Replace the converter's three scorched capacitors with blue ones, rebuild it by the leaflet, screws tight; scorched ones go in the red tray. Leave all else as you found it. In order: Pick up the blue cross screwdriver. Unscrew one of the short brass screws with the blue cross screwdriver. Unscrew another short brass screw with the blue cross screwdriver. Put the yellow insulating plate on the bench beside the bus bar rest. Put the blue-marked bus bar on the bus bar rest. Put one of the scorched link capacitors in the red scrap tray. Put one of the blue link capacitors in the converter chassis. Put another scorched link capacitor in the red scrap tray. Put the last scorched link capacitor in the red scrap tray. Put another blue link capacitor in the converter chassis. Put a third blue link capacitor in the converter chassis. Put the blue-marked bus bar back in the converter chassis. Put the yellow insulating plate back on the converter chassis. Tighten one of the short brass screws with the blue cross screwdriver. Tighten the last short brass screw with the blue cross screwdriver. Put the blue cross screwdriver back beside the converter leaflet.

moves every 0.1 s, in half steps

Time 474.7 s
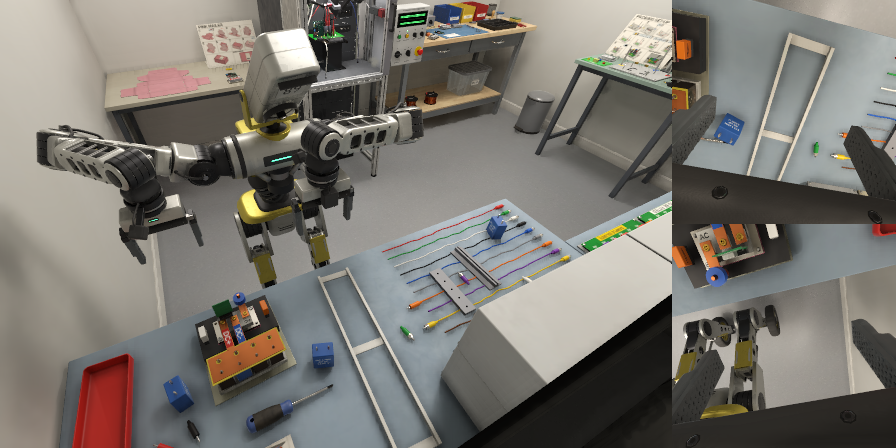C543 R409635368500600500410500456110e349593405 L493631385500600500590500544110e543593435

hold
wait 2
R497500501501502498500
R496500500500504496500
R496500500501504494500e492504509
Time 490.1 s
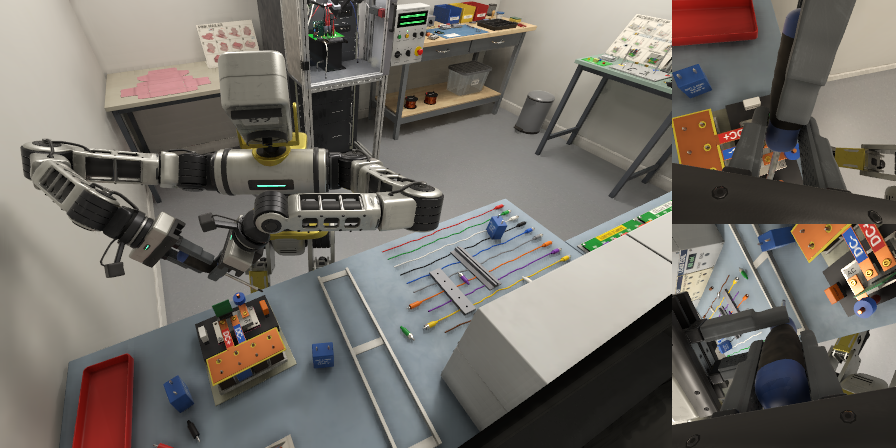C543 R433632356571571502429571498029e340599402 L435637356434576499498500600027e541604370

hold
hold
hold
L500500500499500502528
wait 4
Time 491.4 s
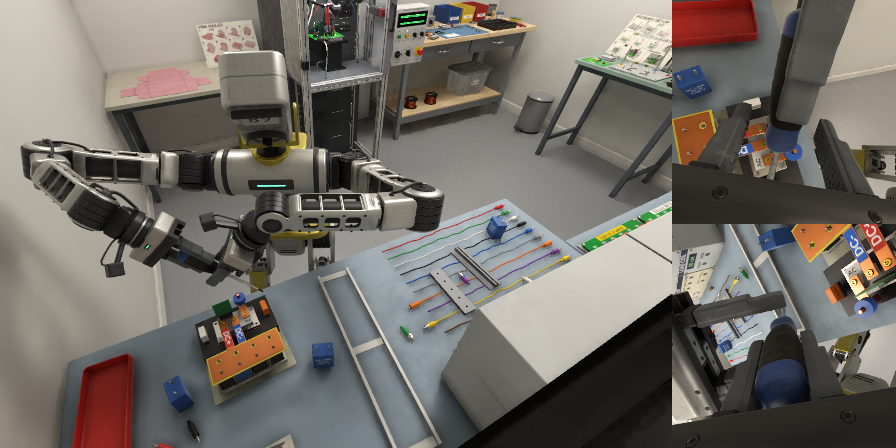C543 R433632356571570501430571498029e340599402 L435637356434575498498501600055e542604370

R501500498506508501500 L507492500
R503502495516516505500 L518480501
R505502491528528508500e518470494 L534466502501498498500
R507502488536540510500 L551458500503498495500
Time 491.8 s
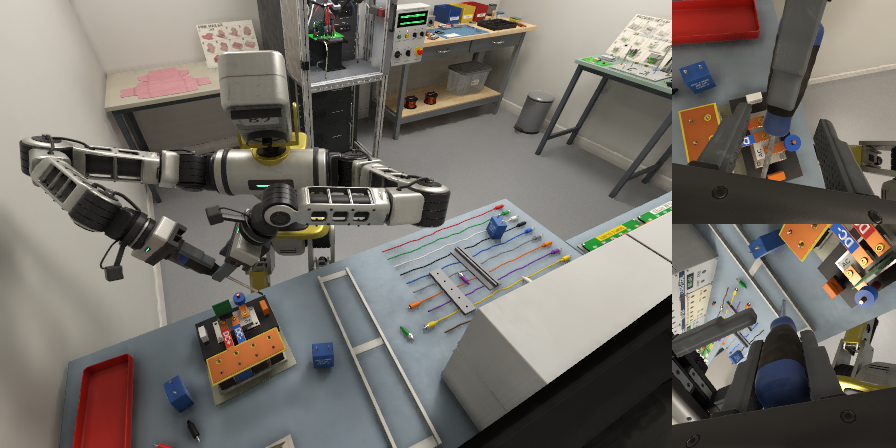C543 R434632354568573502428566521029e342596401 L441631356435576498497500600055e545603372

R508504486541548513500 L569470502506494490500
R508506484543552514500e525474485 L582490500510490480500e539482533
R508504484541552513500e526476483 L594512498511484469500
R507504485541554513500e525480482 L604526497513480463500
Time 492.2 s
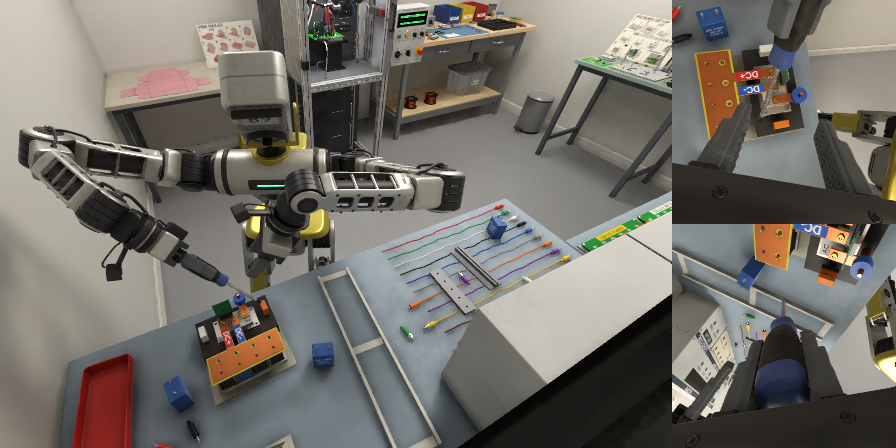C543 R435633351561580501439545566029e347589398 L460631356449586498487494599055e553599379

R509504485540556515500e528476484 L610534499514478462500
R509506485538556514500e530478485 L613536498512476461500
R508504484536558514500e529478487 L611536497509476461500
R507504485536558514500e528482484 L609534498508476460500
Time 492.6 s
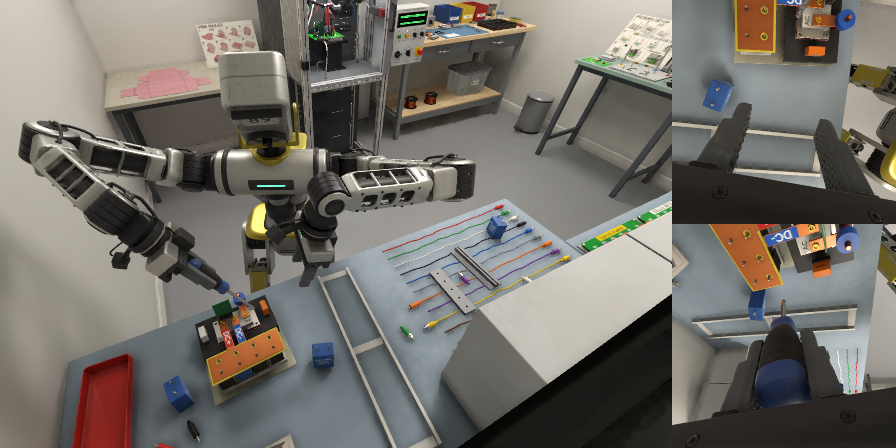C543 R437634347552586501472516595029e354584395 L484638355475597499468493594055e561598386

R508504486534560513500e530482485 L606532498507476462500
R509504485532560512500e530484485 L597528498505478465500
R508504484529560513500e532482486 L573520499502484473500
R507504485528562515500e530486485 L547512500501490482500
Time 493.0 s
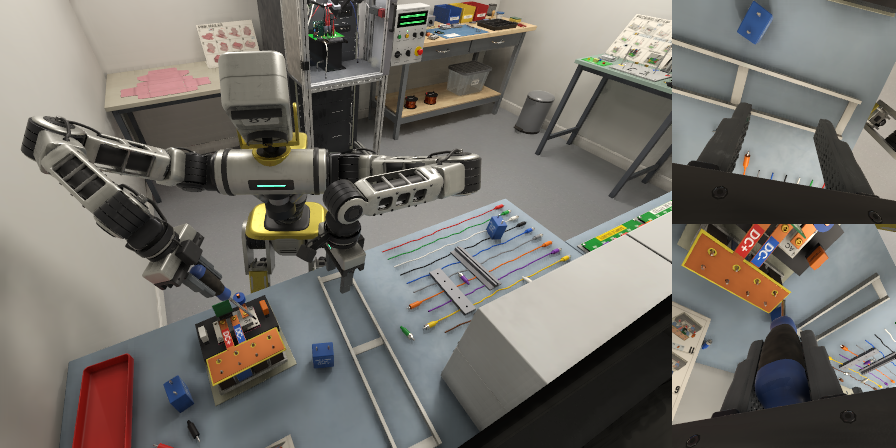C543 R439635344543590501517491598029e360580391 L502643355497600500453499589055e565598391

R507502485527564514500e532486486 L523508500502494489500
R508504484527564514500e537482489 L507504500500498496500
R508504484525564513500e535484488
R508504486522564513500e535486488
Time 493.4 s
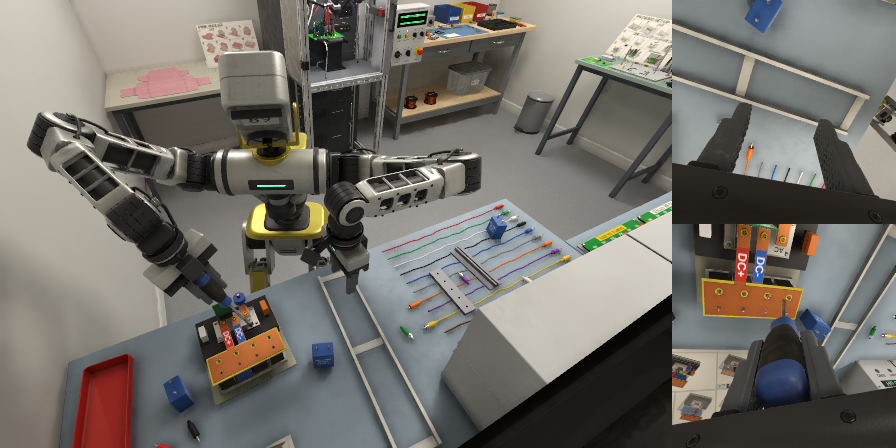C543 R441636341533594501562478575029e368577388 L504644355500600500452500588055e566598391

R508504486521564512500e532492486
R508502484520566514500e530498485 L500500500
R508502484518566513500e533496485
R508504486515566514500e533494487
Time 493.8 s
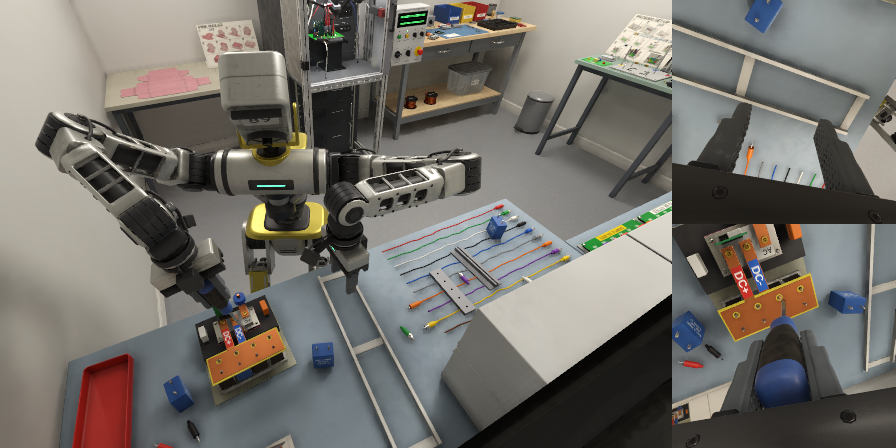C543 R442637337523597500592478533029e375576385 L504644355500600500452500588055e566598391

R507504485515568514500e535494488
R508504484513568513500e533498487
R508504484511568513500e535498488
R507502485508568514500e535498488
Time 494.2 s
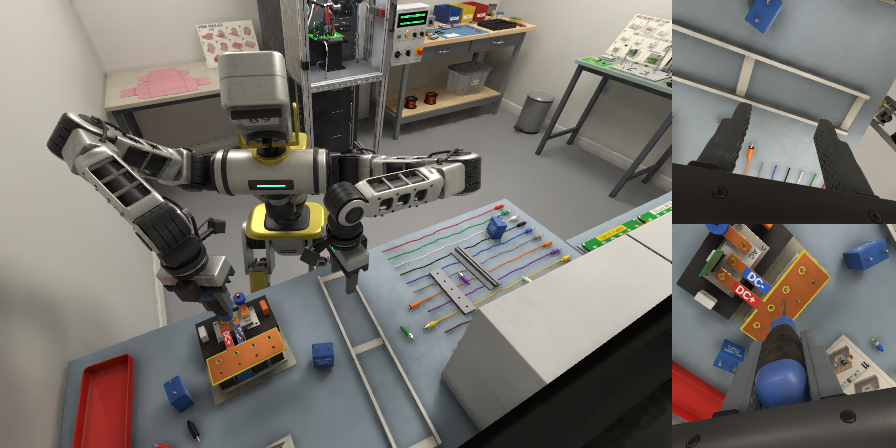C543 R444638334513599500597487481029e383575382 L504644355500600500452500588055e566598391

R507502485506568513500e535500488
R508502486506568513500e533502487
R508502486504564512500e533504487
R508502486503558511500e530506490
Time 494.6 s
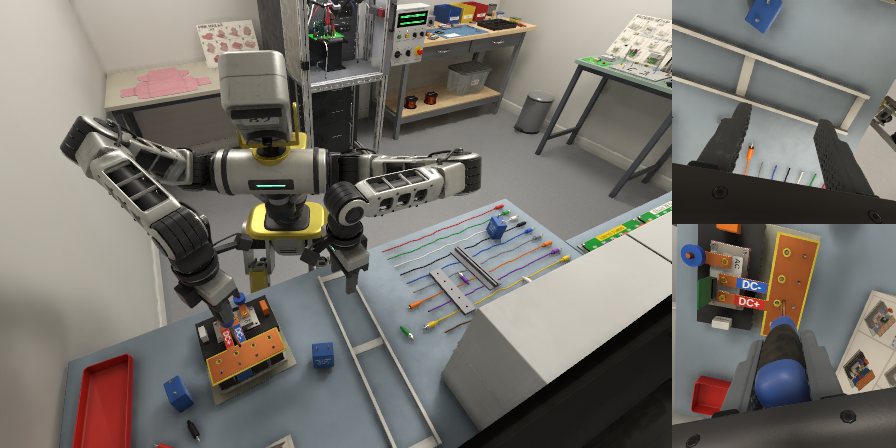C543 R446638330504600500577497436029e390575380 L504644355500600500452500588055e566598391

R503502490502546508500e519508488
R501502494500530504500e511504493
R500500496499514502500
R501500498499504502500
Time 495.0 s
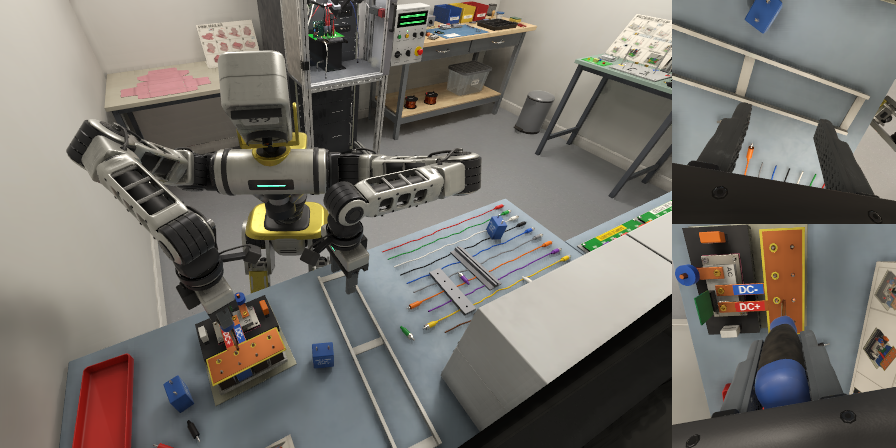C543 R446639329500600500563500422029e393576378 L504644355500600500452500588055e566598391

hold
hold
R492500509500502500500
R485502521500504500500
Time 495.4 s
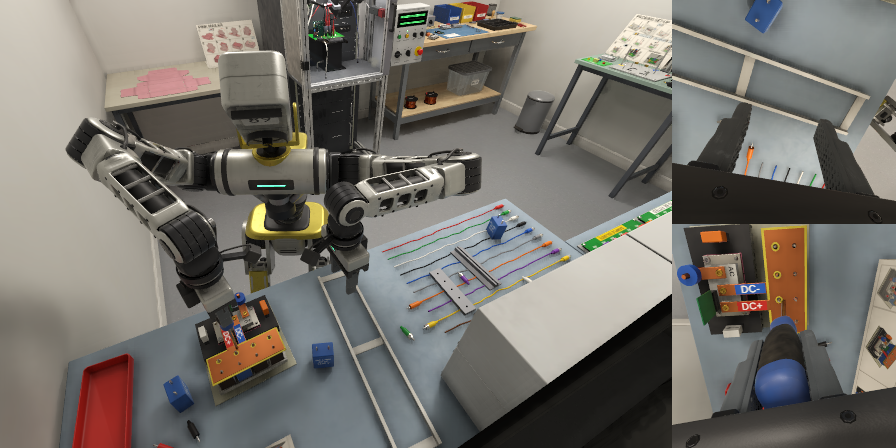C543 R445639331500600500562500421029e393576379 L504644355500600500452500588055e566598391

R472504535500510500500
R462508547500514500500
R456510558501516498500e437494527
R452510560501518498500e432500527
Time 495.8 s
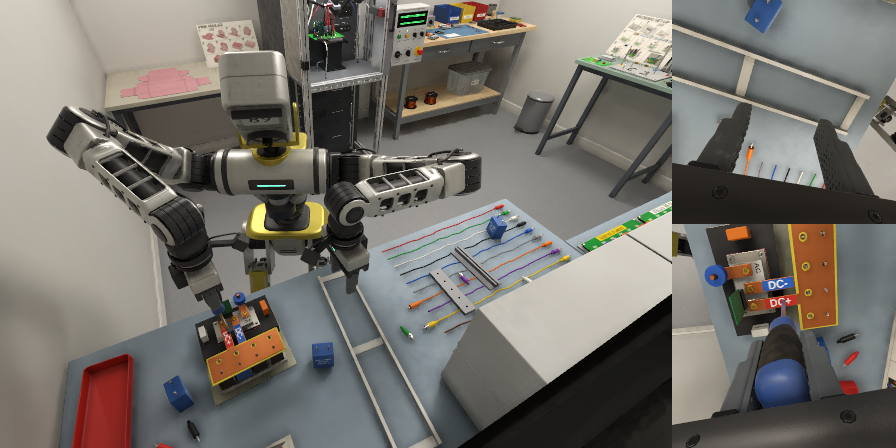C543 R438641340500600500554500416029e383573385 L504644355500600500452500588055e566598391

R456512553502516501500e444500527
R467514543502512501500e457504521
R481518528502508501500e468510506
R489516514e480512498
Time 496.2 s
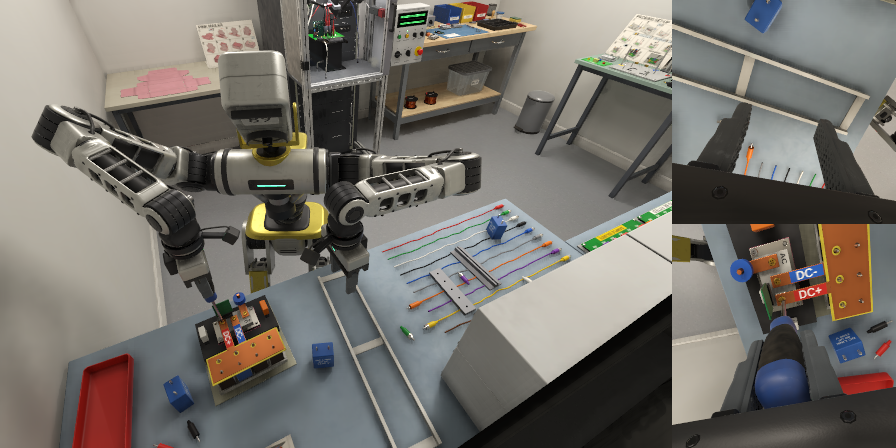C543 R430645350500600500546500411029e372574389 L504644355500600500452500588055e566598391

R495514504e491508495
R500508500500492500500e496506495
R500506500499452502500
R501506498500406500500
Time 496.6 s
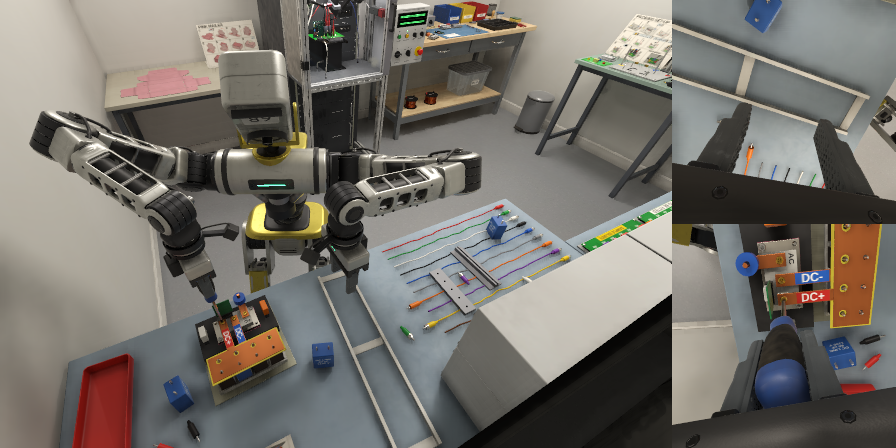C543 R430645350500600500566500425029e370576388 L504644355500600500452500588055e566598391

R499506497502386501500
R499506497500382500500
R501506498500382500500e487528483
R501506498500382500500
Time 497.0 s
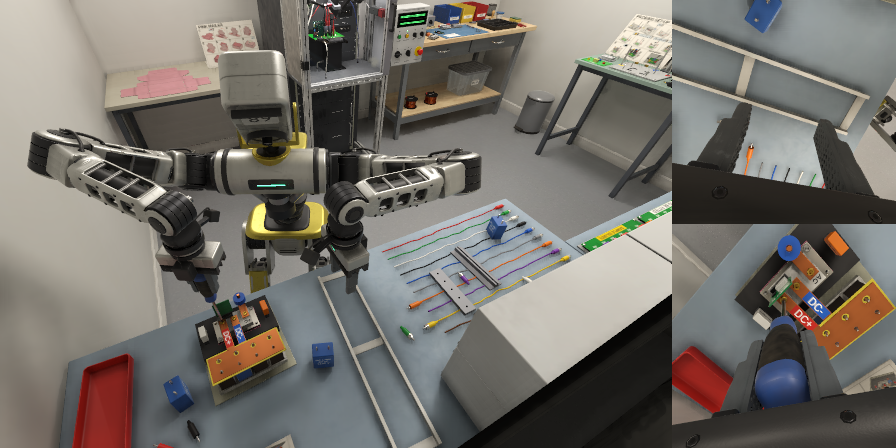C543 R431645350500600500600500503029e367583383 L504644355500600500452500588055e566598391

R501506498500380500500
R501506498500380500500e490528485
R501506498500382500500
R502506501500382500500
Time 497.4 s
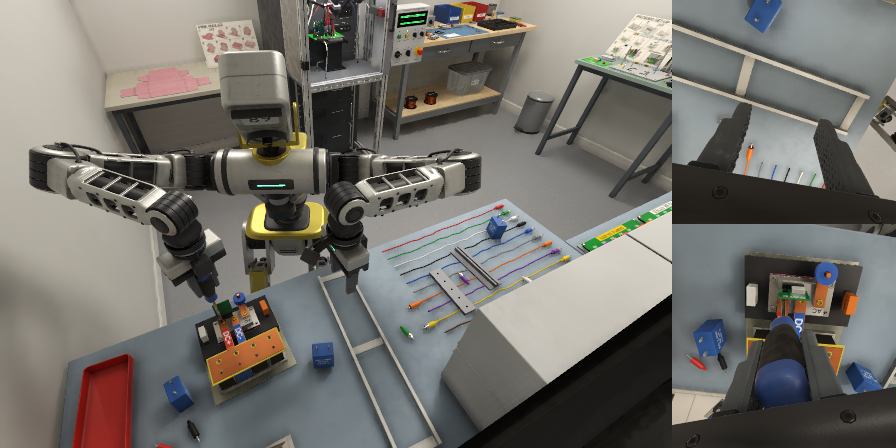C543 R431645350499600500560500580029e365589380 L504644355500600500452500588055e566598391

R500506500501382498500e493526489
R500506500501382498500
R500506500501382498500e495518492
R502506501501382498500
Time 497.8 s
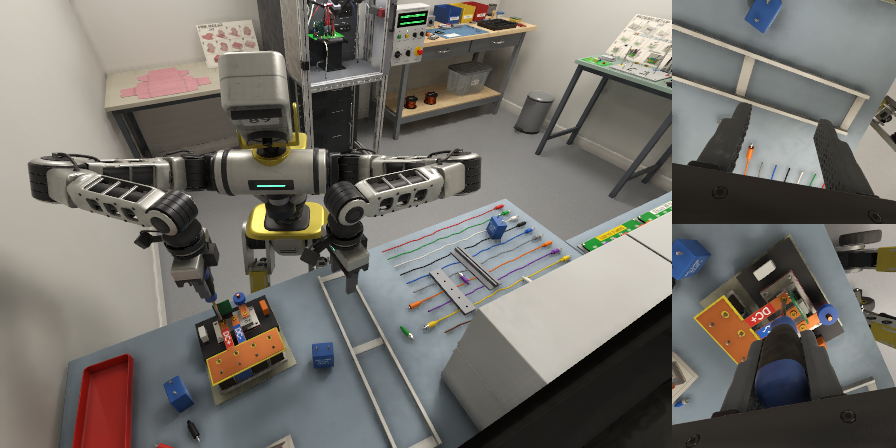C543 R431645350500600500476500597029e364593378 L504644355500600500452500588055e566598391

R502506501500382500500e496518491
R500506500501380498500
R500506500501380498500
R500506500501382498500e495522492
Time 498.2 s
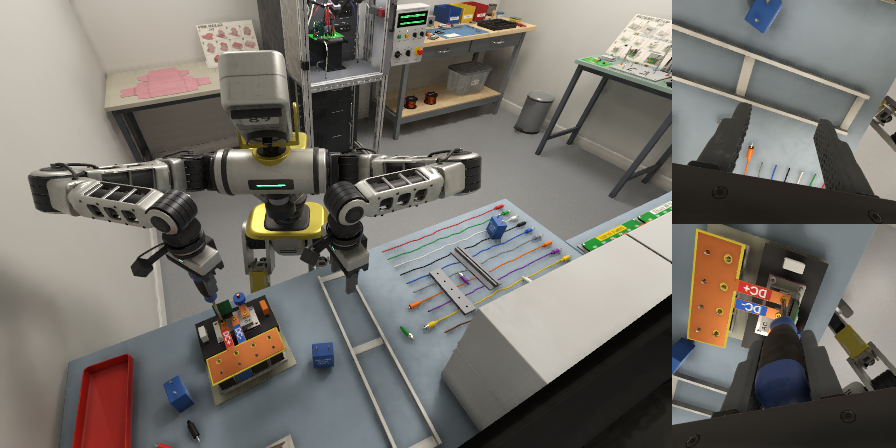C543 R430645351500600499409500542029e363598376 L504644355500600500452500588055e566598391

R500506500502382501500
R500506500502382501500
R498506499503382499500
R498506499503390499500e497520493
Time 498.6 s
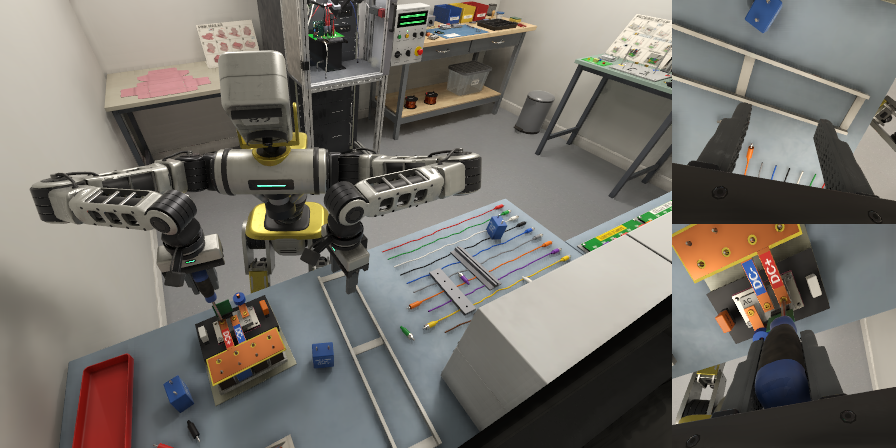C543 R430645350500600500410500457029e363603374 L504644355500600500452500588055e566598391

R500506500500430500500
R500506500500474500500
R500506500
hold
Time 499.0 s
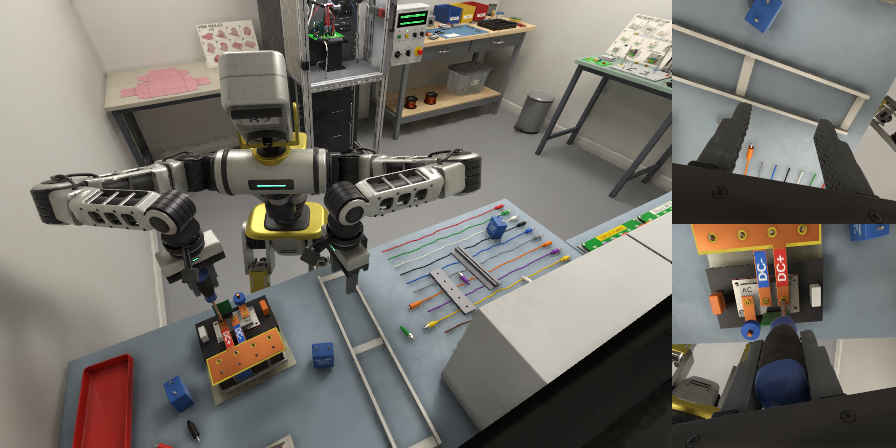C543 R430645350500600500420500440029e363603373 L504644355500600500452500588055e566598391

R500504500502502501500
R501498498502516501500
R501494498500534500500
R500492500500570500500
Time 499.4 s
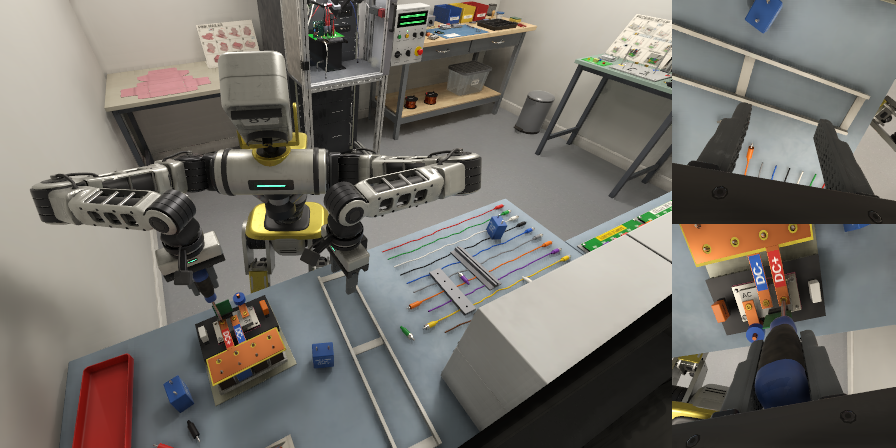C543 R430645350500600500410500457029e363603373 L504644355500600500452500588055e566598391

R500496500500602500500e499478509
R501500498500614500500
R503500499500616500500
R502498501500618500500e500476512
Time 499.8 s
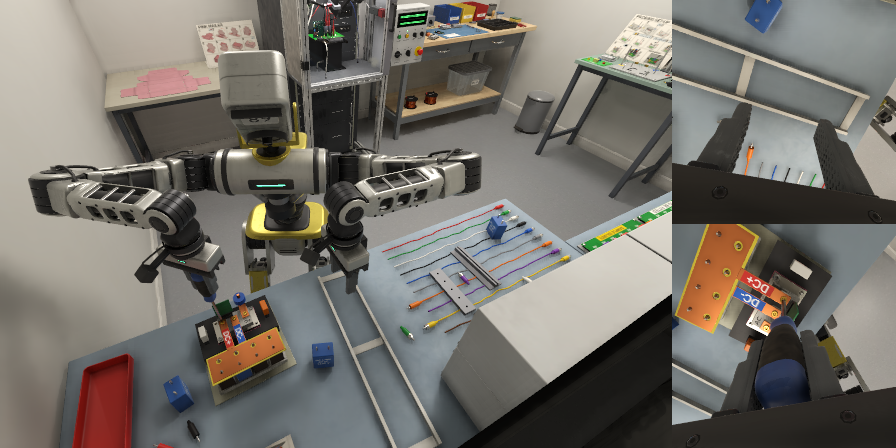C543 R430645350500600501409499541029e363599375 L504644355500600500452500588055e566598391

R500498500498618499500
R500500500498618499500
R500500500500618500500e502476513
R500500500500618500500
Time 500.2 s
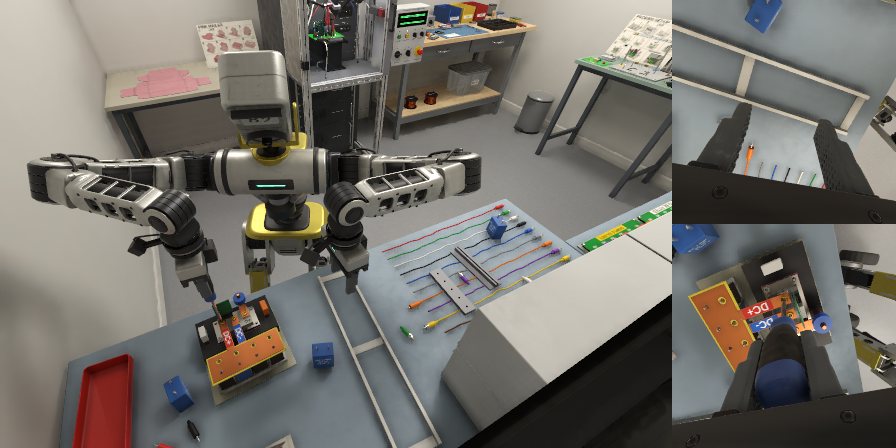C543 R430644350500600500475500597029e364593378 L504644355500600500452500588055e566598391

R501498498500618500500
R501500498500618500500e506474513
R500500500500618500500
R500498500498618499500
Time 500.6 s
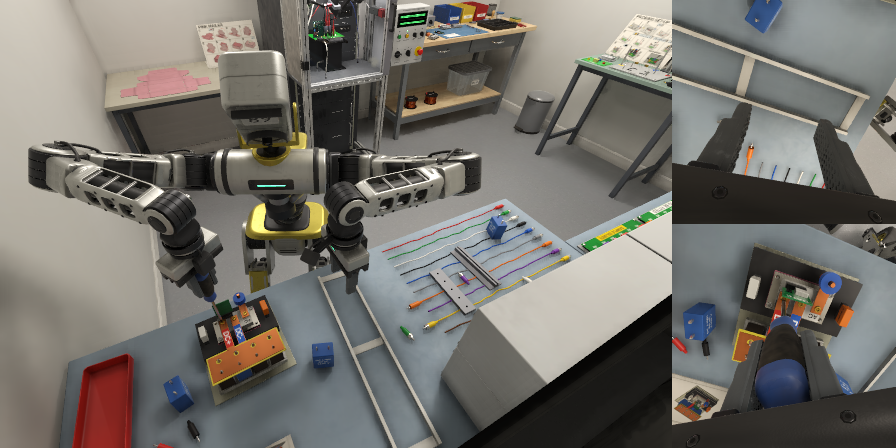C543 R430644350500600500560500580029e365588380 L504644355500600500452500588055e566598391

R500500500500618500500e509470517
R498500499500618500500
R498498499499618502500
R500498500500618500500
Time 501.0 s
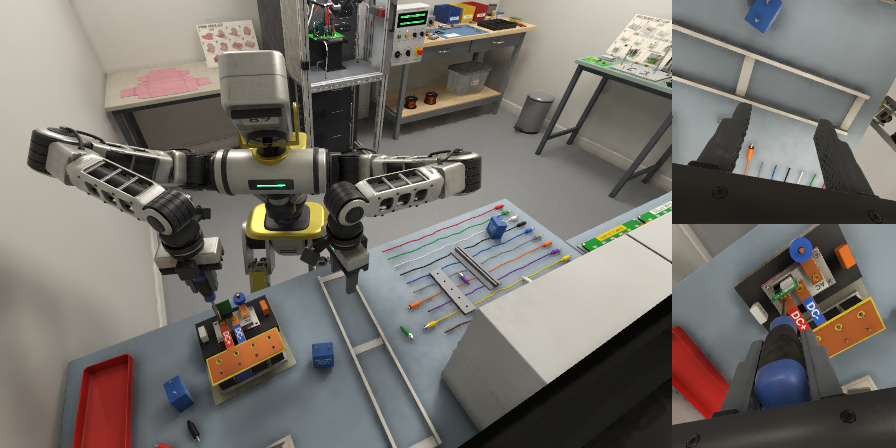C543 R430644350500600500600500503029e367582384 L504644355500600500452500588055e566598391

R500500500500618500500e517468522
R500500500500618500500
R500500500500614500500
R500504500500596500500
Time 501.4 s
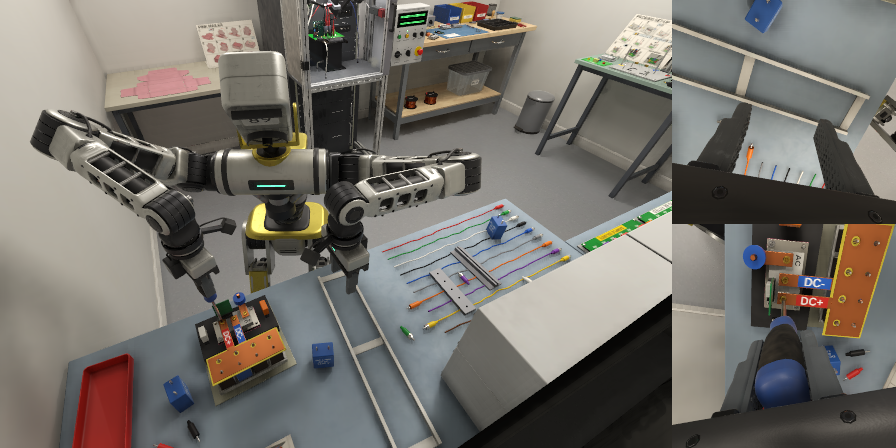C543 R430645350500600500567500425029e371576388 L504644355500600500452500588055e566598391

R499508502500572500500e503494502
R497506501500540500500e496504495
R498504499500514500500
hold
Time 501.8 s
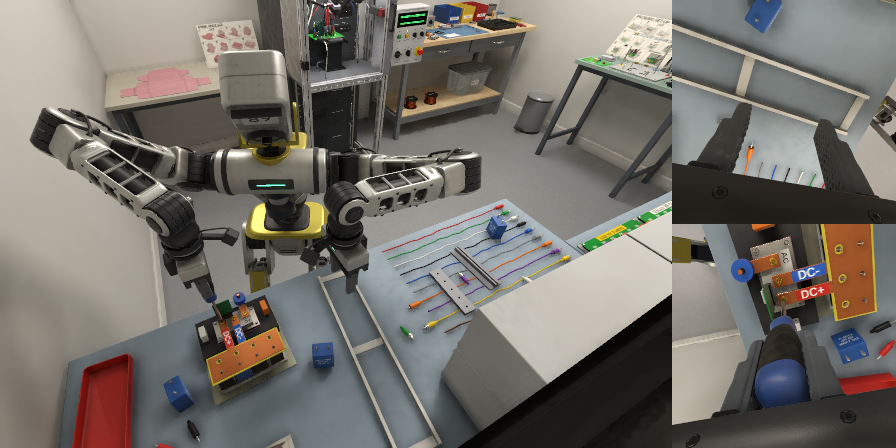C543 R430645350501600500545500411029e371575388 L504644355500600500452500588055e566598391

hold
R500504500499450502500
R500504500500400500500
R500504500500382500500
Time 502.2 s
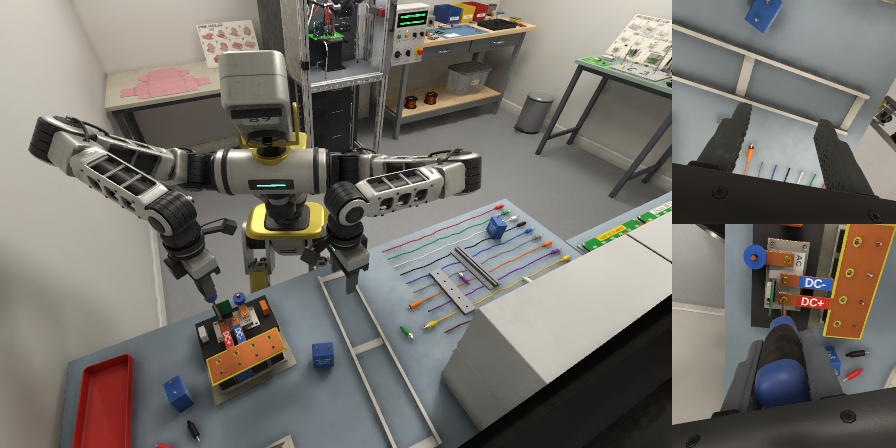C543 R430645350500600500574500432029e369578386 L504644355500600500452500588055e566598391

R500504500500380500500
R500504500500380500500e487530483
R498502499500382500500
R498502499500380500500
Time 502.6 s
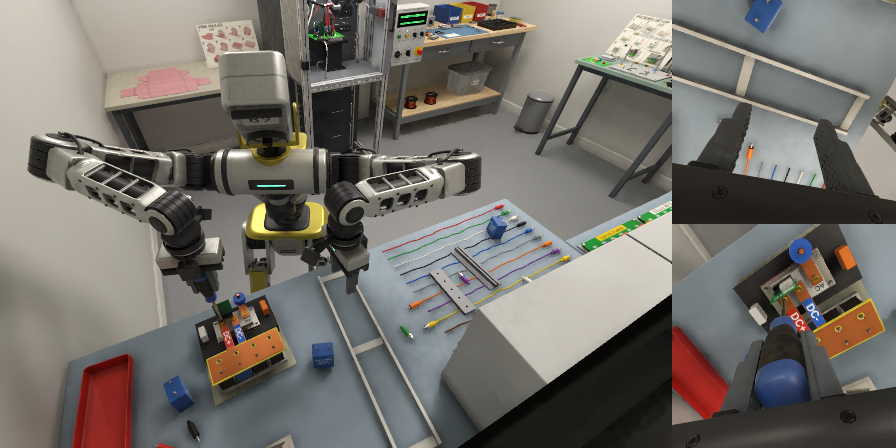C543 R430645350500600500597500525029e366584383 L504644355500600500452500588055e566598391

R498502499500380500500
R498502499500382500500e494524487
R500504500500382500500
R500504500499382502500
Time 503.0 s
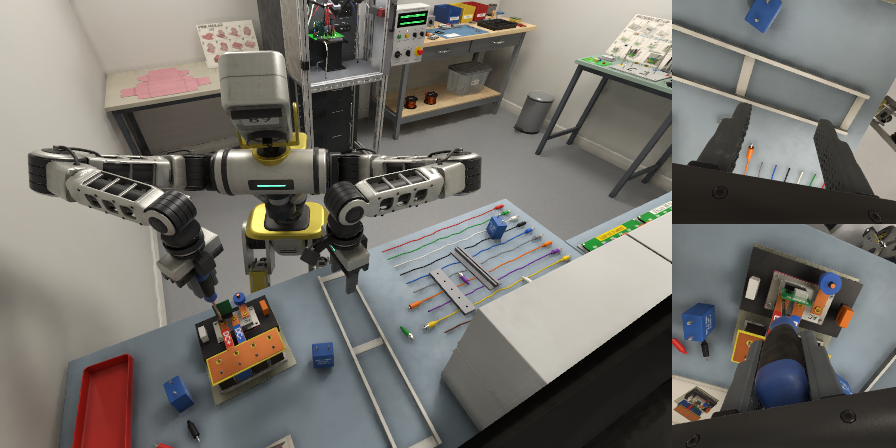C543 R430645350500600500551500586029e364590379 L504644355500600500452500588055e566598391

R498502499500382500500e496524488
R498502499500382500500
R498502499500380500500
R498502499500382500500e497522489
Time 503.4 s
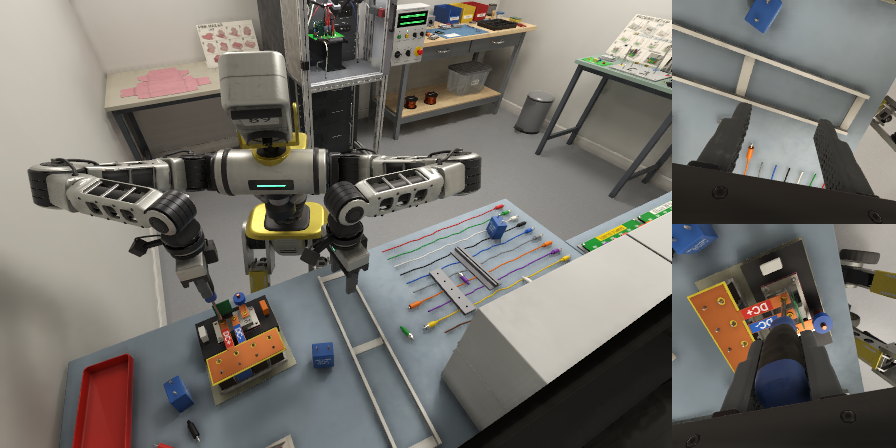C543 R430645350500600500465500594029e363596377 L504644355500600500452500588055e566598391

R498502499500382500500
R498502499500382500500
R498502499500384500500e500518493
R498502499500384500500
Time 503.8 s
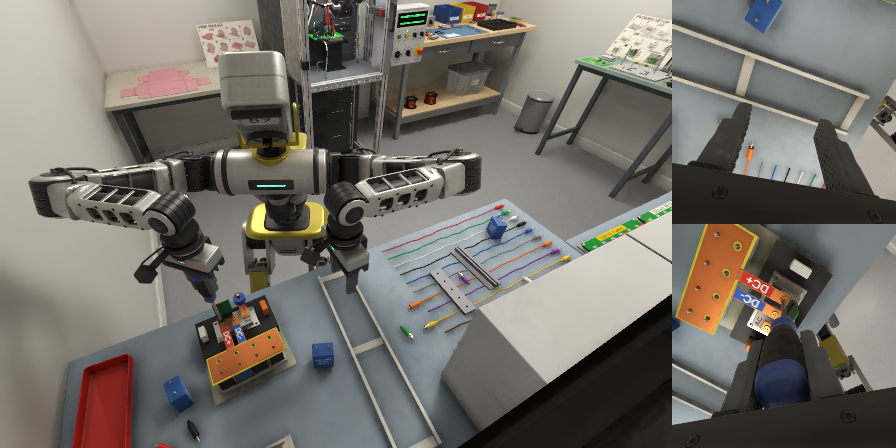C543 R430645350500600500405500532029e363600375 L504644355500600500452500588055e566598391

R500502500499382502500
R501502498500382500500e501518491
R499502497500392500500
R500502500500432500500
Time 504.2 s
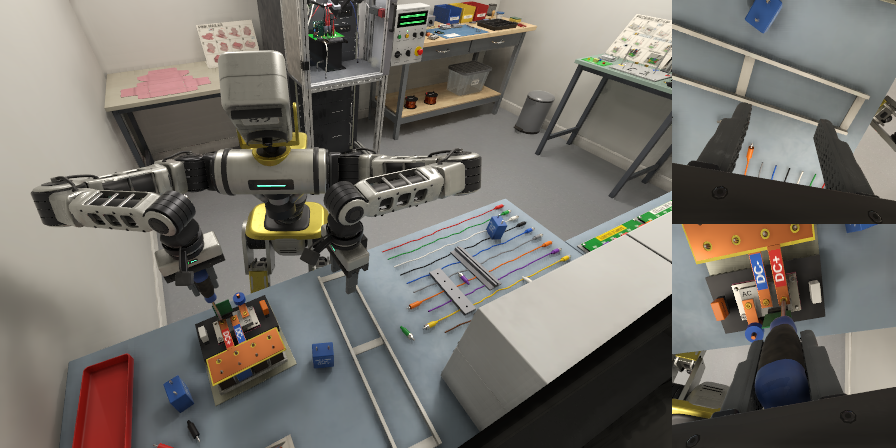C543 R430645350500600501414500448029e363604373 L504644355500600500452500588055e566598391

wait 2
R500502500500500500500
hold
R500502500500504500500
R500498500500516500500
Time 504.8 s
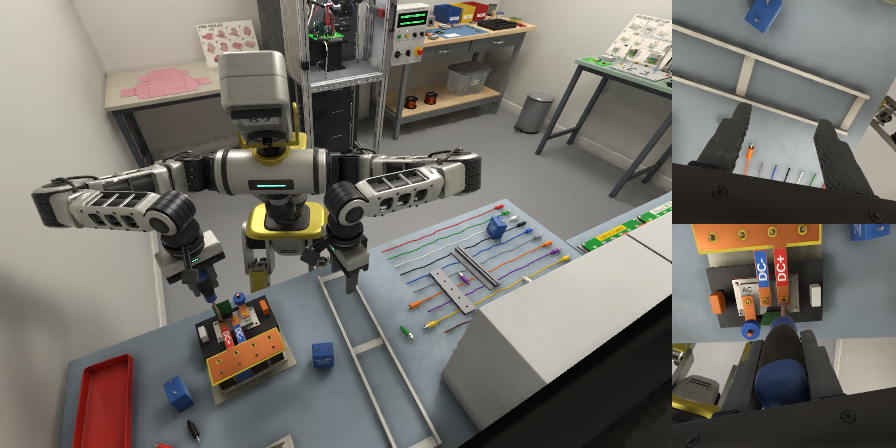C543 R430645350500600500420500440029e363605373 L504644355500600500452500588055e566598391

R500494500500536500500
R500492500500570500500
R500496500500602500500e498476511
R500498500500616500500
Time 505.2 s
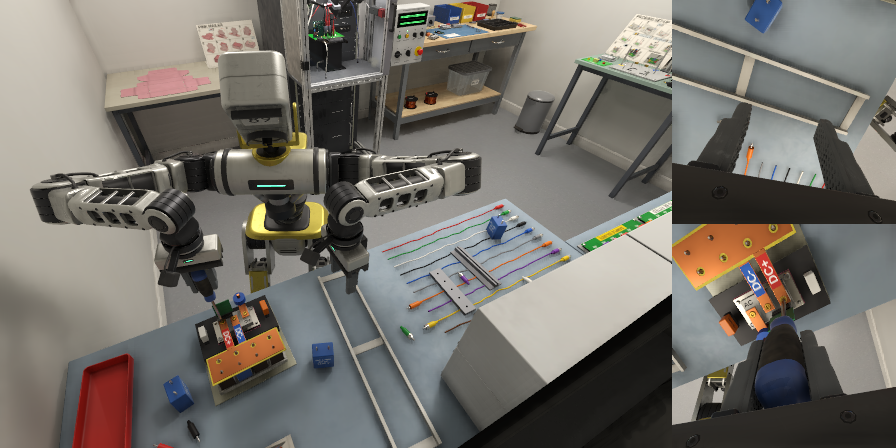C543 R430644350500600500401500486029e363602374 L504644355500600500452500588055e566598391

R500498500498618499500
R502500501498618499500
R502500501500618500500e503476511
R500500500500618500500
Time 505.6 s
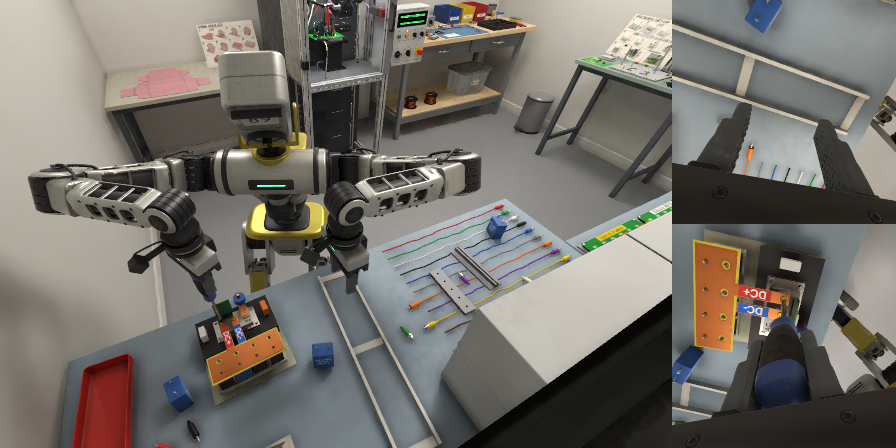C543 R430644350500600500428500569029e363597376 L504644355500600500452500588055e566598391

R500498500500618500500
R500498500500618500500e503474511
R501500498500618500500
R501500498498618499500
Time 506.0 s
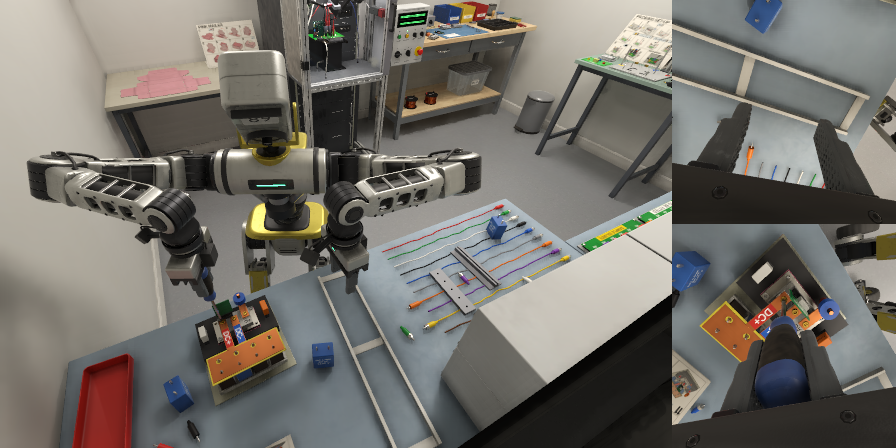C543 R430644350500600500509500600029e364592378 L504644355500600500452500588055e566598391

R500500500498618499500e505474515
R499498502500618500500
R500498500500618500500
R501500498500618500500e510472515
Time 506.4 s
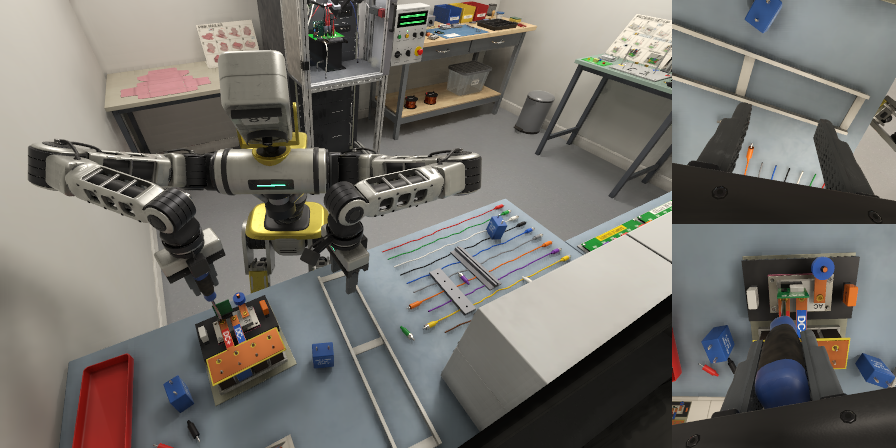C543 R430644350500600500577500564029e365587381 L504644355500600500452500588055e566598391

R498500499500618500500
R500498500500618500500
R500498500500618500500e514470520
R500500500500618500500
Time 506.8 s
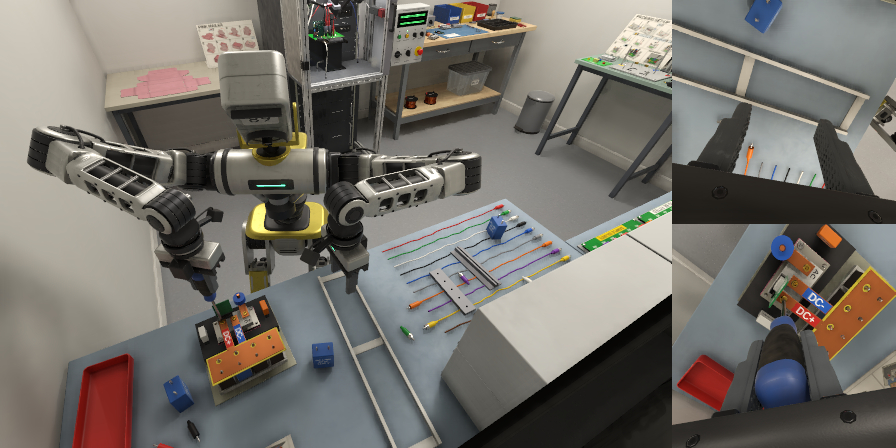C543 R430644350500600500595500469029e368580385 L504644355500600500452500588055e566598391

R500500500500614500500
R497504501500596500500
R500508500500572500500e515478514
R500508500500540500500
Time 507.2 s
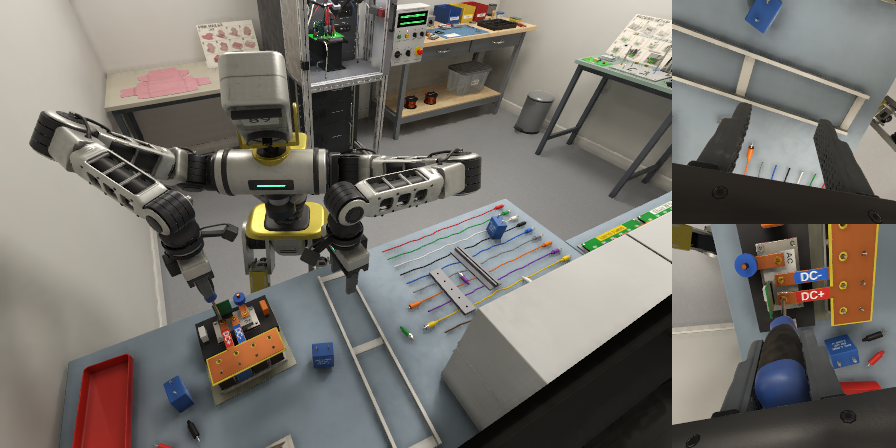C543 R430645350500600500551500414029e371575388 L504644355500600500452500588055e566598391

hold
hold
hold
R500504500500450500500
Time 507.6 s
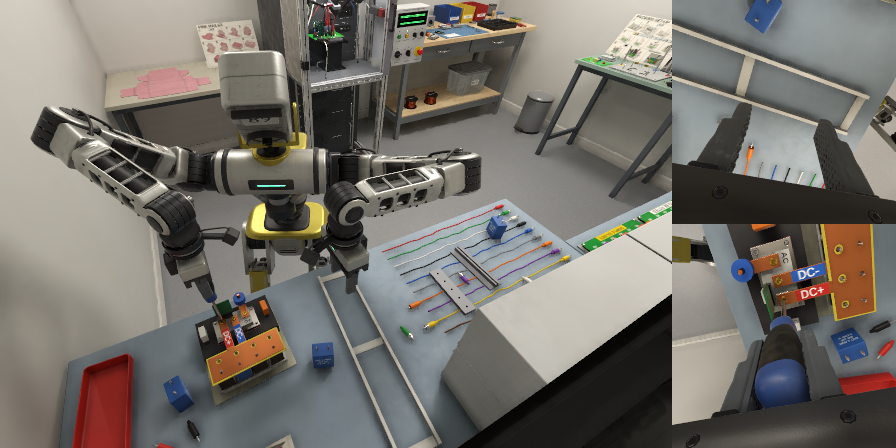C543 R430645350500600500545500411029e371574389 L504644355500600500452500588055e566598391

R500502500500400500500
R500502500500382500500
R500502500500382500500
R500502500500382500500e488528481
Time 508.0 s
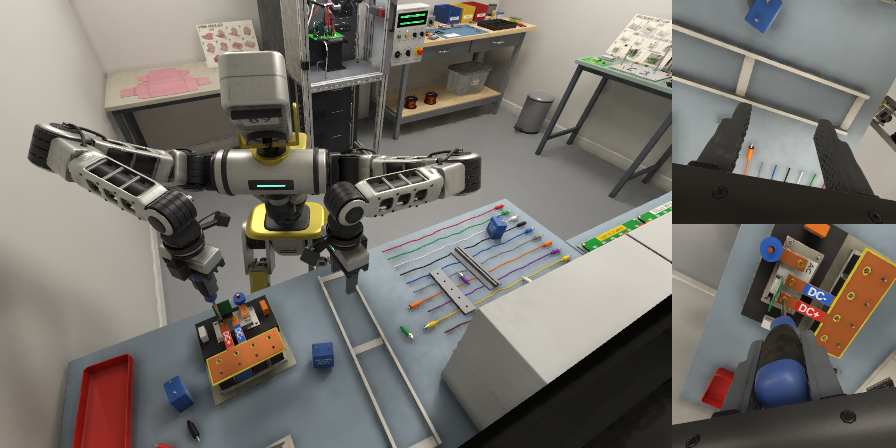C543 R430645350500600500596500471029e368581384 L504644355500600500452500588055e566598391

R500502500500382500500
R500502500500382500500
R500502500500382500500e490528485
R500502500500382500500
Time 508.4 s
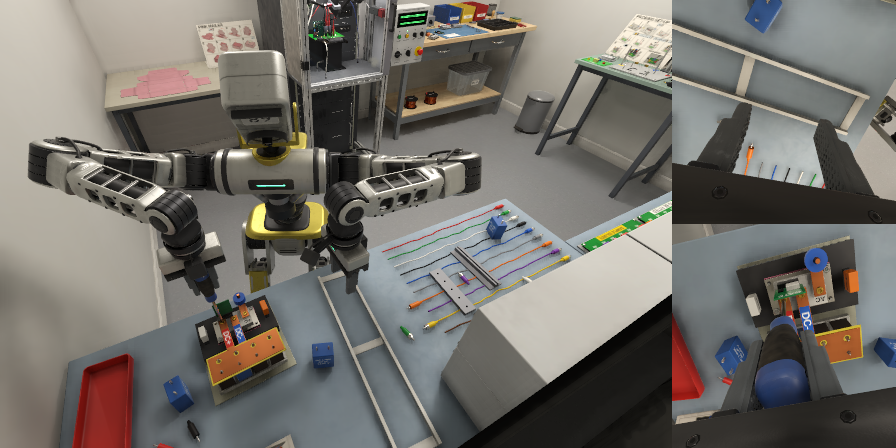C543 R431645350500600500589500546029e365587381 L504644355500600500452500588055e566598391

R500502500500382500500
R498502499500382500500e494526487
R498502499500382500500
R498502499500382500500
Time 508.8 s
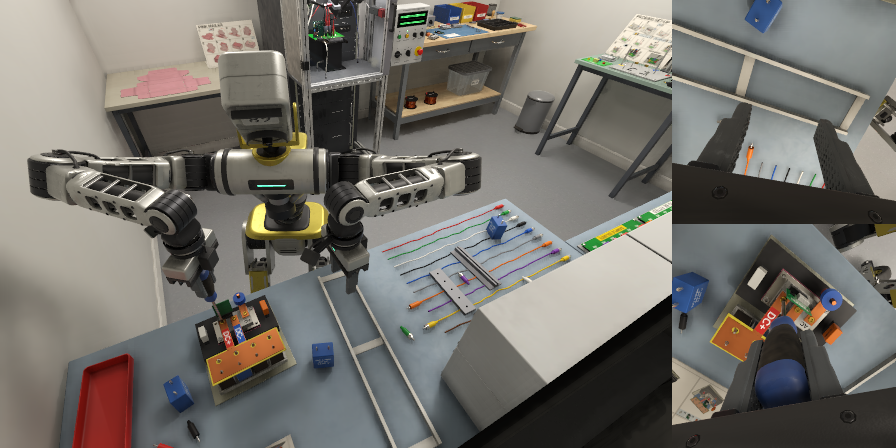C543 R430645350500600500508500600029e364593378 L504644355500600500452500588055e566598391

R498502499500384500500e496522491
R498502499500384500500
R500502500500382500500
R500502500500382500500e499520490
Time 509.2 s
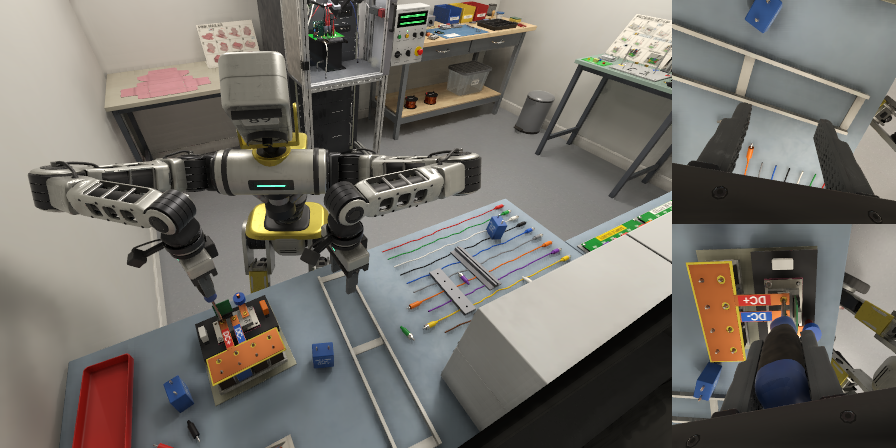C543 R430645350500600500436500577029e363598376 L504644355500600500452500588055e566598391

R498502499500384500500
R498502499500384500500
R499502497500384500500e501518491
R501502498500384500500
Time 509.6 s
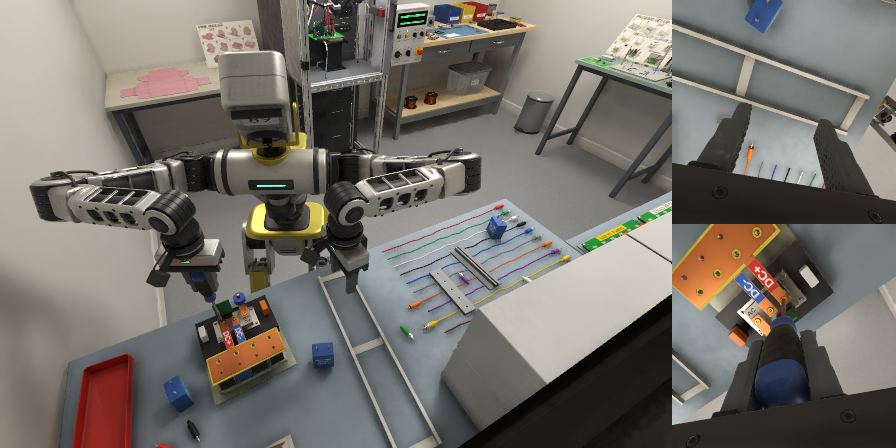C543 R430645350500600500401500488029e363602374 L504644355500600500452500588055e566598391

R501502498500390500500
R500502500500432500500
R500502500500476500500
hold
